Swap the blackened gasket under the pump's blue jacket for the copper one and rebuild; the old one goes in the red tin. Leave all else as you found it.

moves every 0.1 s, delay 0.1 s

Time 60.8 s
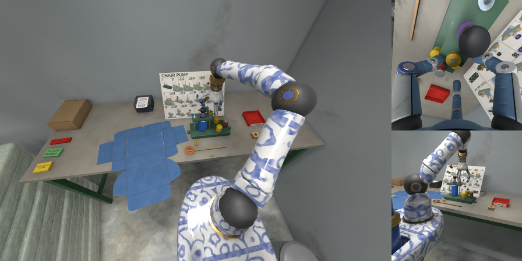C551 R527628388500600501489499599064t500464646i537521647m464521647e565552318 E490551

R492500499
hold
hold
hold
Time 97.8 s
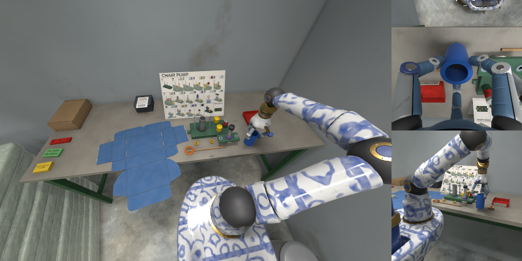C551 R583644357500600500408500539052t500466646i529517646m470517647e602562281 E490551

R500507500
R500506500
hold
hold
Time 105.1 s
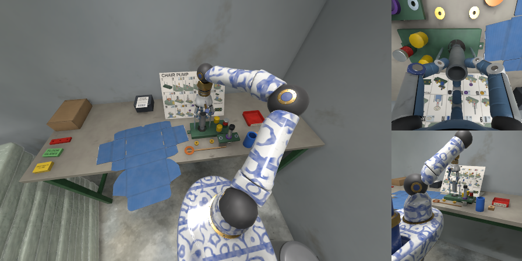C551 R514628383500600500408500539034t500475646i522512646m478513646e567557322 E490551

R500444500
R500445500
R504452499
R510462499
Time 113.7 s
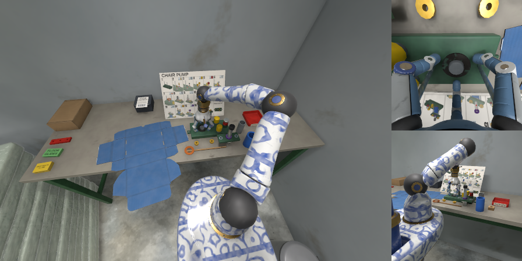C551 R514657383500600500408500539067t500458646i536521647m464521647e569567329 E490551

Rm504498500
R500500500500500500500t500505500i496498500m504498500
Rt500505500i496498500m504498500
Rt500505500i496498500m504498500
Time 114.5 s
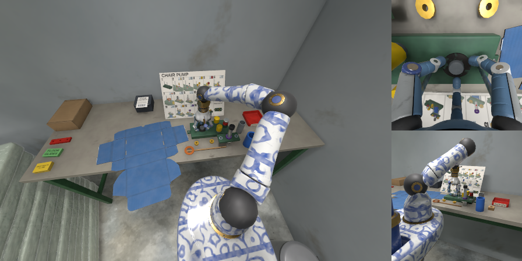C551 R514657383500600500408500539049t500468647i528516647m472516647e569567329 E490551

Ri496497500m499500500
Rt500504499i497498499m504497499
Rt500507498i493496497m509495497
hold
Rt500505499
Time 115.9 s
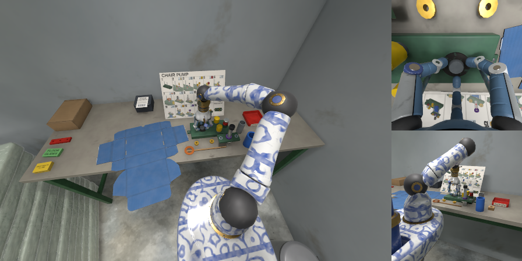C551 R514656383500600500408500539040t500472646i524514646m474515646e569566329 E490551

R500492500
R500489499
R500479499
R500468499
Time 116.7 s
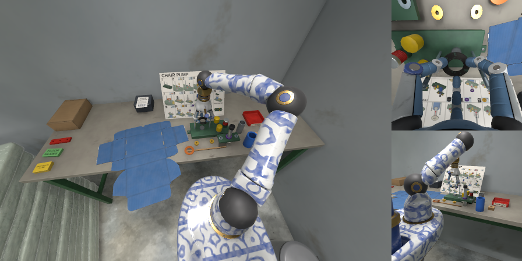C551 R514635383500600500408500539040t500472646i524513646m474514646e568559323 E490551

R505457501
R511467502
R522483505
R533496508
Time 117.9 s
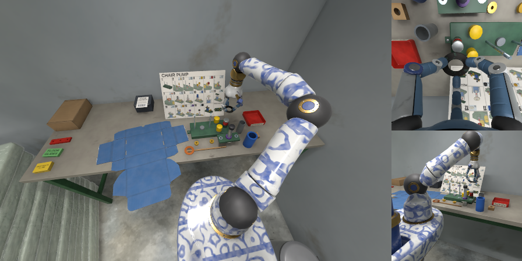C551 R554625392499600500408499539040t500472646i524513646m474514646e582562316 E490551

R549514512
R549514512
R549514512
R549514511
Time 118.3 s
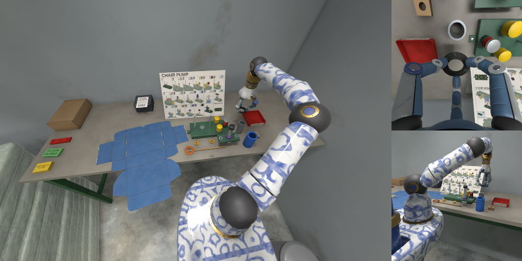C551 R576631397499600500408499539040t500472646i524513646m474514646e587569317 E490551

R549514511
R547515512
R540519510
R531524508
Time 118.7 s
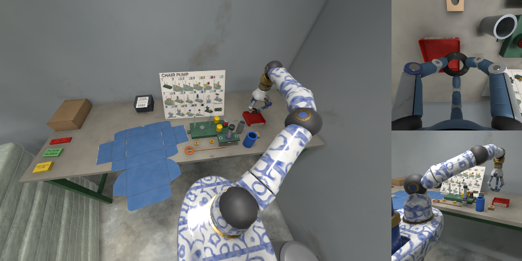C551 R596637402499600499408499539040t500472646i524513646m474514646e590578321 E490551

R519524505
R508521503
R501512501
hold
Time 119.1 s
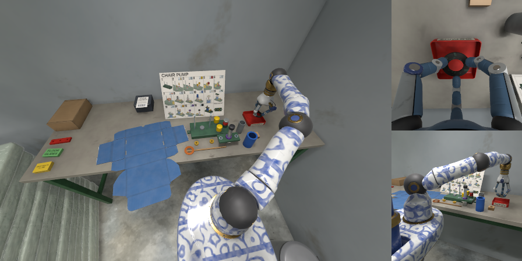C551 R606648404499600499408500539040t500472646i524513646m474514646e591586324 E490551

R500500500
hold
R500501501
R500511503502500499500
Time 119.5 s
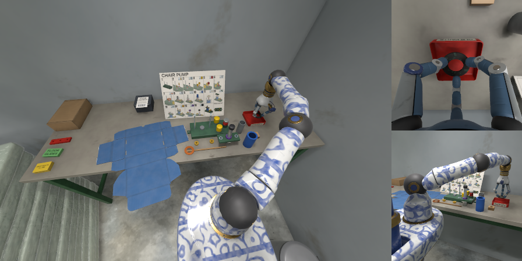C551 R606649404500600500408500539040t500472646i524513646m474514646e591586324 E490551

R502522506
R502528505502500499500
R501528503
R500520500
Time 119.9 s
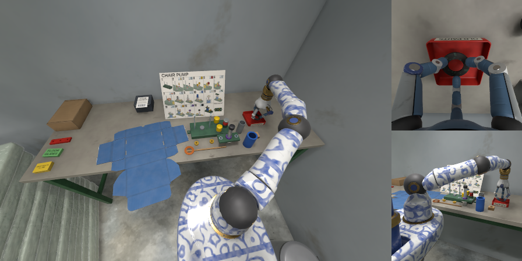C551 R606657406501600502408500539040t500472646i524513646m474514646e592590324 E490551

R500512500
R500505500
hold
R500500499
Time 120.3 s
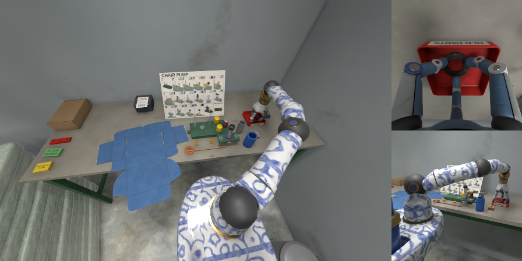C551 R606663406501600502408500539040t500472646i524513646m474514646e593592324 E490551

hold
R500500500
Rt500508497i489494495m513493495
Rt500505498i493496497m509496496
Rt500498500i500501500m501500499
Rt500494501i505504501m496503500
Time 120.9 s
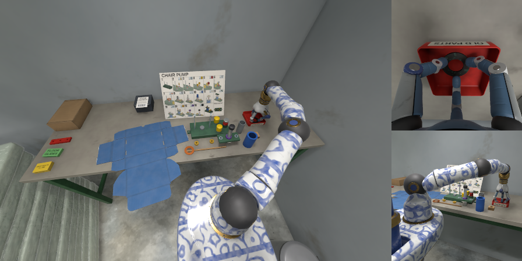C551 R606663406501600502408500539040t500472646i524513646m474514646e593592324 E490551

Rt500493501i506504501m495503501
Rt500495501i507504501
Ri503502500
hold
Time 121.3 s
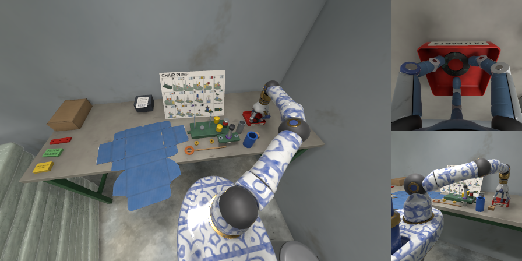C551 R606663406501600502408500539052t500466647i529517646m471517647e593592324 E490551

hold
hold
R500489500t500501500i499499500m501500500
R500476500t500504499i496497499m506497498
R500462499t500502500i499499500m503499500
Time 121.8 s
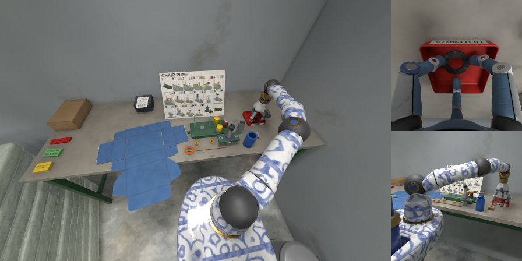C551 R606660406501600503408500539053t500466647i530517646m470517647e593592324 E490551

R499454499t500502500i498499500m503498500
R493453496t500506498i493496498m507496498
R485457492t500501500i499500500m501499500
R473468485i500500501m499501501
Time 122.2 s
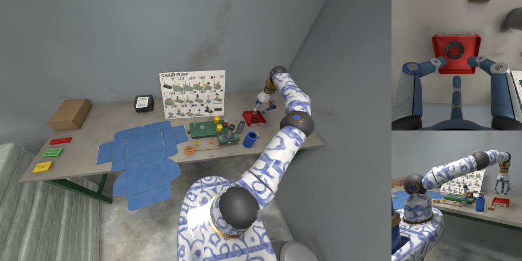C551 R604641405502600503408500539041t500471646i525514645m476514646e590584323 E490551

R461478479499500501500m496502501
R454485475e501470476
R451487474e498471477
R450488473
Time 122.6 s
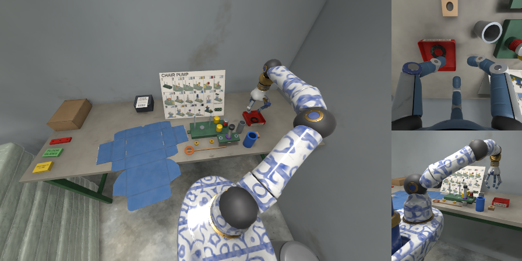C551 R588632396502600503408500539046t500469646i527516647m473515646e591571315 E490551

R450488473499500501500
R451488473
R450488473
R450489473
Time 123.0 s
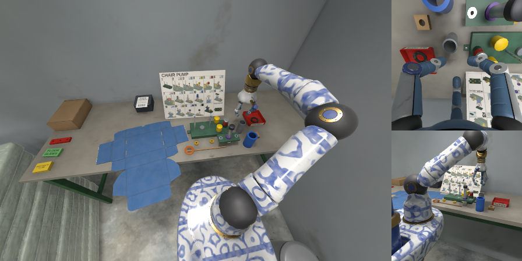C551 R567626385502600502408501539046t500469646i527516647m473515646e589560306 E490551

R450489473498500501500
R450488473
R450488474
R450489473
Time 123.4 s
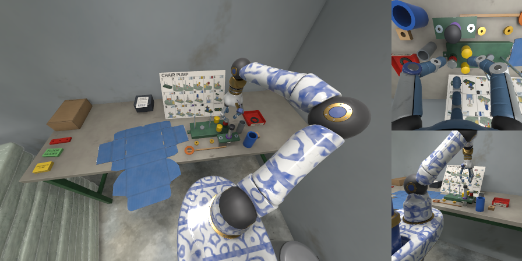C551 R545621373502600501408501539046t500469646i527516647m473515646e582551301 E490551

R450490473
R449493473
R448497473499500502500
R450505474
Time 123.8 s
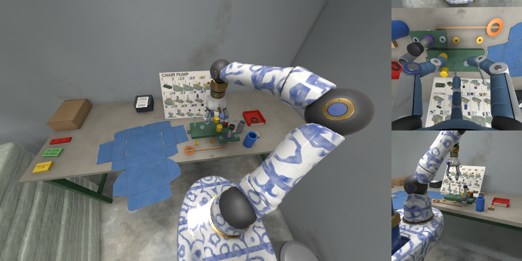C551 R524618362502600501408501539046t500469646i527516647m473515646e574544298 E490551

R451513474e482494509
R455524476e483498514
R461534480e481500517
R469543484
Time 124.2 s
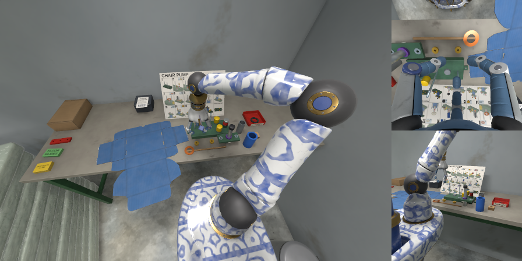C551 R504625351501600501408501540046t500469646i527516647m473515646e566541301 E490551

R476549488
R484552493
R490552496
R494543497
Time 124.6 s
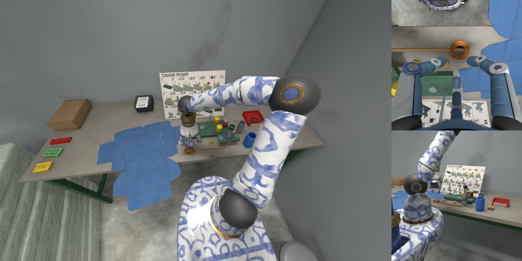C551 R496647347501600500408501540046t500469646i527515647m473515646e558543310 E490551

R497530499
R500515500500500501500
R500505500
hold
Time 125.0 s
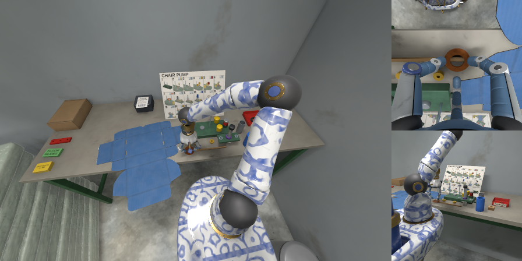C551 R495658346500600500408500540046t500469646i527515647m473515646e555548318 E490551

hold
hold
R500500499
R499501498
R499503498
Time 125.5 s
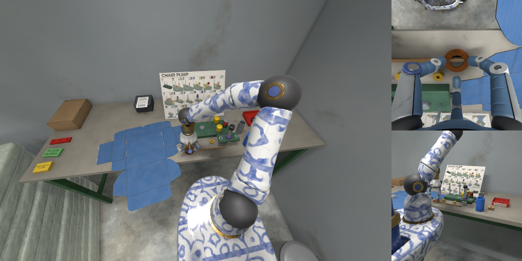C551 R494658346500600500408500540046t500469646i527515647m473515646e555548318 E490551

R500504499
R500505500
R500505500
R500505500
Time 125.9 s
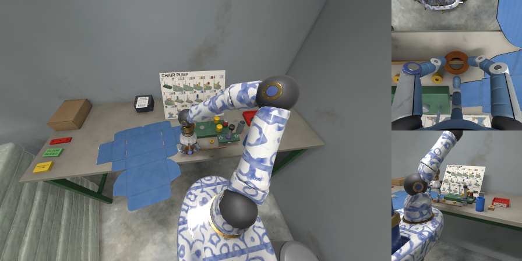C551 R494660345500600500408500540046t500469646i527515647m473515646e554548319 E490551

R500504500
R500504500
R500505500
hold
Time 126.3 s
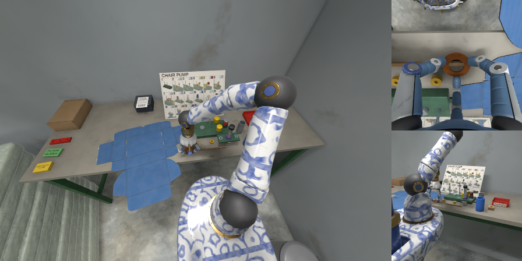C551 R494662345500600500408500539046t500469646i527515647m473515646e554549320 E490551

R500499500
hold
hold
hold
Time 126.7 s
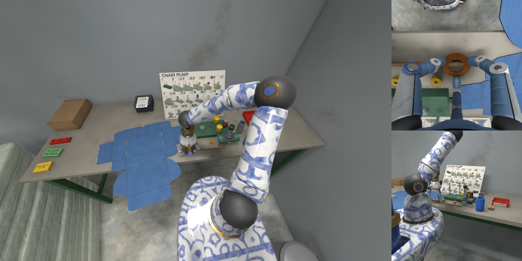C551 R494662345500600500408500539046t500469646i527515647m473515646e553549320 E490551

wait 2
Rt500503500i497498499m502499500
Rt500505500i495497500m504498500
hold
Rt500505500i501500500m501500500
Rt500505500m500501500
Rt500502499i496498499m503498499
Rt500505498i490495497m509495497
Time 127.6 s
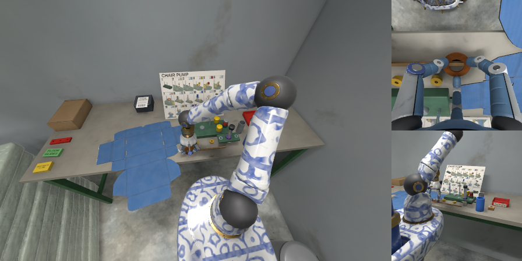C551 R494661345500600500408500540041t500474647i525514647m474516647e553549320 E490551

Rt500509496i485492495m514491495
Rt500511496i484491494m516491494
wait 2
R500499500
R500497500
R500495500
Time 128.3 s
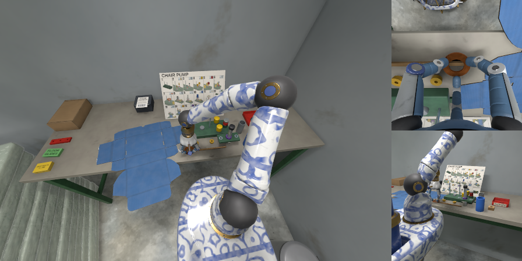C551 R494661345500600500408500539040t500474647i524513647m474515647e554549320 E490551

R500493500
R500487500500499500500
R501480500
R506473503
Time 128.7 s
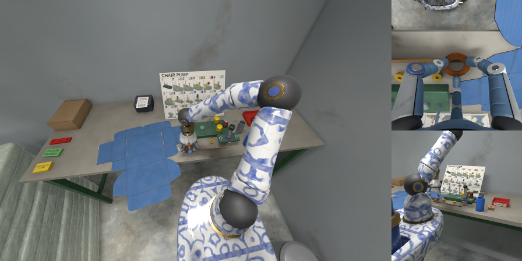C551 R494657345500600500408500539040t500474647i524513647m474515647e555548318 E490551

R511470508
R523478517
R534490525
R539497533
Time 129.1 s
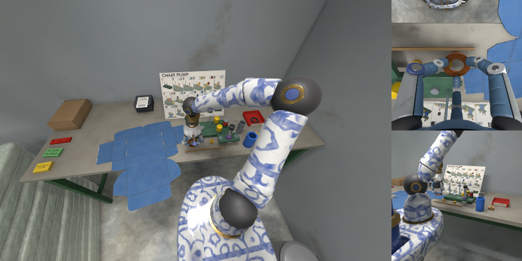C551 R501647351500600500408500539040t500474647i524513647m474515647e560545312 E490551

R538499538
R526499544
R511500549
R501501548
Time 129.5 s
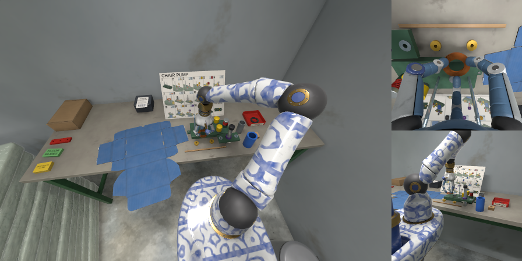C551 R514646368499600499408500539040t500474647i524513647m474515647e568551314 E490551

R496503541
R496508527
R497513513
R498509504
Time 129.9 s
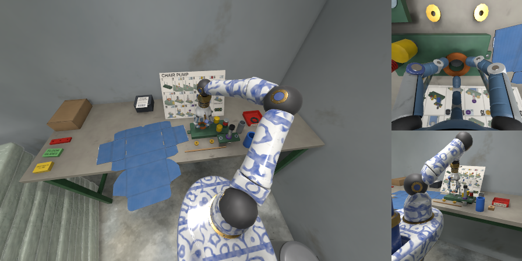C551 R514649382500600499408500539040t500474647i524513647m474515647e566559325 E490551

R499503501
hold
hold
hold
R500501500
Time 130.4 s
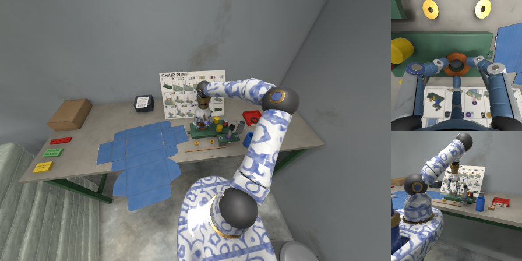C551 R514650383500600500408500539040t500474647i524513647m474515647e565561326 E490551

hold
R500503500
R500504500
R500505500
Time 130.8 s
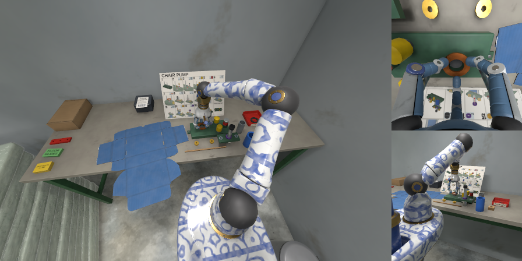C551 R514652383500600500408500539040t500474647i524513647m474515647e565561327 E490551

R500505500
R500504500
R500504500
R500505500t500506498i491495496m508495497
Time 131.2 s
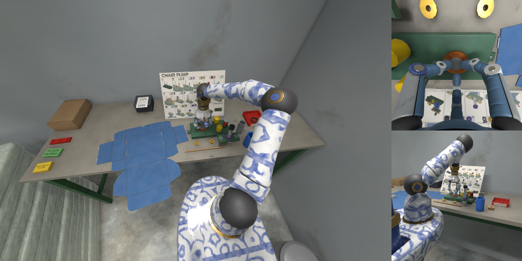C551 R514654383500600500408500539016t500483643i513507643m486508643e566562327 E490551

R500505500t500504499m504497499
R500504500t500496504i505503506m495503506
Rt500496504i505503506m495503505
R500500500t500496504m497502504
